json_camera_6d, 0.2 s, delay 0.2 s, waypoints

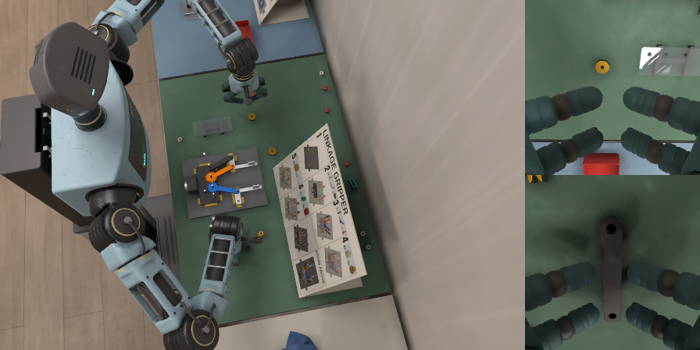R -90 220 1384, 2 37 93, -8 93 -37, 20, tips 19 -18 109, 19 18 109, -19 18 109, -19 -18 109. L -52 -234 1366, 1 35 94, -98 18 -6, 13, tips 19 15 109, 19 -15 109, -19 -15 109, -19 14 109. Base. Camera 1371, -2 -37 -93
{"right": {"position": [-0.090, 0.220, 1.384], "rotation": [0.997, 0.067, -0.045, -0.079, 0.926, -0.368], "gripper": 0.020, "thumb": [0.019, -0.018, 0.109], "index": [0.019, 0.018, 0.109], "middle": [-0.019, 0.018, 0.109], "ring": [-0.019, -0.018, 0.109]}, "left": {"position": [-0.052, -0.234, 1.366], "rotation": [0.185, 0.920, -0.346, -0.983, 0.176, -0.057], "gripper": 0.013, "thumb": [0.019, 0.015, 0.109], "index": [0.019, -0.015, 0.109], "middle": [-0.019, -0.015, 0.109], "ring": [-0.019, 0.014, 0.109]}, "base": [0.000, 0.000, 0.000]}

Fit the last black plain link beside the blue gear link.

{"right": {"position": [-0.091, 0.224, 1.393], "rotation": [0.997, 0.071, -0.041, -0.081, 0.929, -0.362], "gripper": 0.019, "thumb": [0.019, -0.018, 0.109], "index": [0.019, 0.018, 0.109], "middle": [-0.019, 0.018, 0.109], "ring": [-0.019, -0.019, 0.109]}, "left": {"position": [-0.052, -0.234, 1.366], "rotation": [0.175, 0.922, -0.346, -0.984, 0.167, -0.054], "gripper": 0.012, "thumb": [0.019, 0.015, 0.109], "index": [0.019, -0.014, 0.109], "middle": [-0.019, -0.014, 0.109], "ring": [-0.019, 0.015, 0.109]}, "base": [0.000, 0.000, 0.000]}
